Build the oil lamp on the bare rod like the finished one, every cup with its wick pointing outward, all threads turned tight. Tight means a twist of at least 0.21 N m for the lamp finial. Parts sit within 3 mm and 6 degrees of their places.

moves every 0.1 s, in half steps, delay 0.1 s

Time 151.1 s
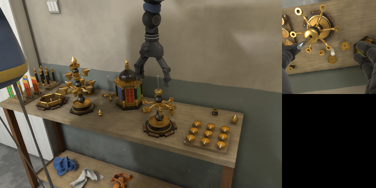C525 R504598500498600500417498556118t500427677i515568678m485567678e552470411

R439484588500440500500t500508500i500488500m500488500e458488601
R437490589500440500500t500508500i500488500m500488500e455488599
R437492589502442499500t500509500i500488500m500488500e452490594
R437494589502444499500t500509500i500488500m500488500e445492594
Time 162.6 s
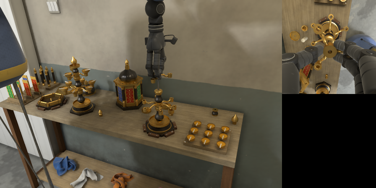C525 R512590486502600498457499410019t500478676i515519678m485519677e554456400

R498558501e499536511
R496546499
R496528499
R497510499
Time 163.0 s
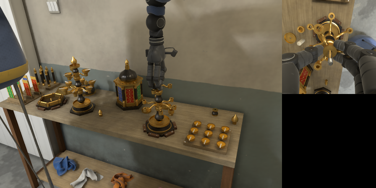C525 R512601486501600498458499409019t500478676i515519678m485520677e554464403

R497502499
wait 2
Rm500492498
R497498499500502500500
hold
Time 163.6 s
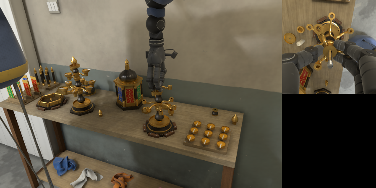C525 R512602486502600498457499410019t500478676i515519678m485520677e554465403

Rt500508497i500494498m500494498
Rt500503499i500498499m500498499
Rt500499500i500501500m500501500
Rt500498500i500502500m500502500
Rt500497500i500503500m500503500
Rt500496500i500505500m500504500
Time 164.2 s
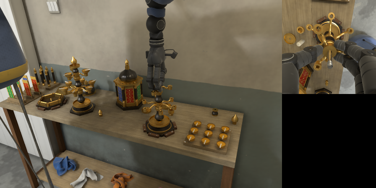C525 R512602486501600498457499410023t500475676i515521678m485521678e554465403

Rt500490500i500511500m500511500
Rt500492500
hold
hold
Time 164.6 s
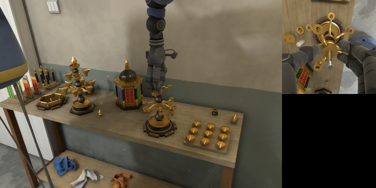C525 R512602486501600498457499410041t500467676i515530678m485531678e554465403

hold
hold
R496486501
R497472499t500503500i500498500m500497500
R504456494500502500500t500502500m500499500
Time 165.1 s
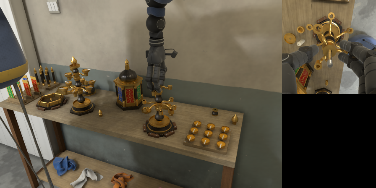C525 R512601486501600498457499410043t500466676i515532678m485533678e554465403

R516452486500506500500t500502500m500498500
R545462478501524502500t500502500i500498500m500498500e509482446
R578480474501542502500t500507498i500495499m500495499e512494430
R595502483503548501500t500501500i500499500m500500501e511512437
